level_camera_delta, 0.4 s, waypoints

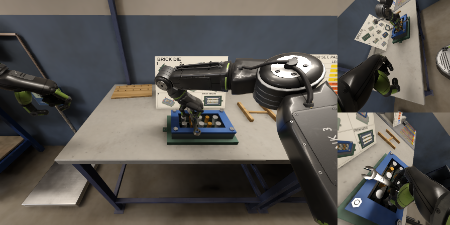R 102 353 408, 3 100 0, 100 -3 4, 4, tips 18 33 106, 19 60 108, 7 44 63, -10 42 56, -22 41 51. L -359 238 297, 0 100 0, -86 0 -51, 13, tips 17 -27 106, 18 -67 107, 7 -44 74, -10 -40 66, -21 -39 59. Base. Camera 438, 0 62 78, 100 0 0

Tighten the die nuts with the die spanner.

R546474512500469499496t500507497i501490495m500500500r500500499l500501499 L500500500500500500501t500500500m500500500r500500500l500500500
